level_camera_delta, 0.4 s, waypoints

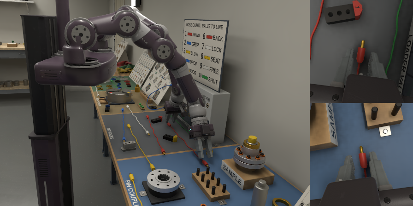R 226 510 901, 16 82 -55, -95 -2 -30, 29. L 104 511 1269, -14 90 41, 95 0 31, 29. Base. Camera 550, 1 31 95, 100 -4 0

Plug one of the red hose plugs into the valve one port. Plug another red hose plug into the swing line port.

R500522499500500500500 L501521501499500500500 B500500500
